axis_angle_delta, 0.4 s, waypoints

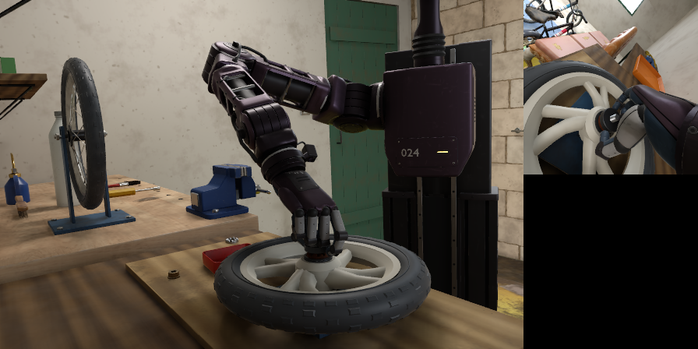R 504 -94 91, -1 0 -100, 49 87 -1, 26, tips 13 13 91, 14 64 92, 5 37 56, -8 34 50, -18 33 45. Base. Camera 1036 119 278, -87 -48 -12, -48 88 -6

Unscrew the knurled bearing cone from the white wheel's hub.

position: -0.1 -0.1 0.0; rotation: 0.01 0.00 -1.00 18.8; gripper: 2.5; thumb: 0.0 0.0 0.0; index: 0.0 0.0 0.0; middle: 0.0 0.0 0.4; ring: 0.0 0.0 0.2; little: 0.1 0.0 0.1
base: 0.0 0.0 0.0
